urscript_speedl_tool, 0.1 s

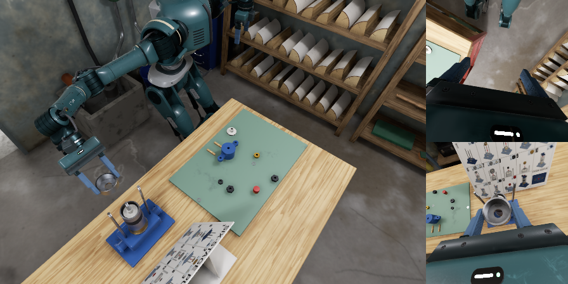R -284 663 360, 58 67 -46, -62 0 -78, 57. L 148 665 1135, 0 100 0, 41 0 91, 110. Base. Camera 937, 2 79 61, 100 -2 0

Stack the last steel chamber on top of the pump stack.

speedl(in_tool([0.048, 0.002, 0.061, 0.00, 0.00, 0.00]), a=5) # right
rq_move(145) # right
speedl(in_tool([0.000, 0.000, 0.000, 0.00, 0.00, 0.00]), a=5) # left
rq_move(0) # left
set_base([0.000, 0.000, 0.00])
